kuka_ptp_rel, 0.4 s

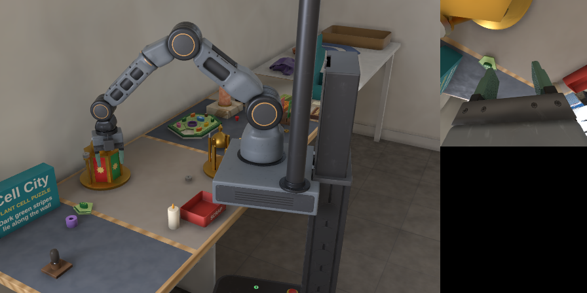R joints -10 43 93 0 45 71, 553 88 945, 0 0 -100, -87 -49 0, 63. Torso joints 577. Base. Camera -102 1370 1693, 19 -87 -45, -98 -22 0

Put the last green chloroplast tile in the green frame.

PTP_REL {A1 -2.50, A2 1.76, A3 -2.22, A4 -0.06, A5 0.48, A6 -6.96}
GRIP(36.8)
